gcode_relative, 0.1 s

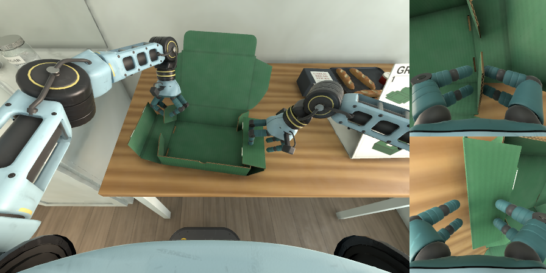R 406 -175 61, 6 38 -92, 14 91 39, 54, tips 19 -35 118, 19 35 118, -19 35 118, -19 -35 117. L 522 128 56, -43 1 -90, 27 95 -12, 13, tips 19 14 109, 19 -15 109, -19 -15 109, -19 14 109. Base. Head 0 56. Camera 123 0 516, 56 0 -83, 0 -100 0

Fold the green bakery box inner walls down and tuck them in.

T1 G91 G1 X0.0 Y0.0 Z0.0 A0.0 B0.0 C0.0 S52.6
T2 G91 G1 X0.3 Y-0.5 Z0.3 A0.0 B0.0 C0.0 S4.2
T2 M100 (thumb) 0.0 -1.6 0.1
T2 M100 (index) 0.0 1.7 0.0
T2 M100 (middle) 0.0 1.7 0.0
T2 M100 (ring) 0.0 -1.5 0.1
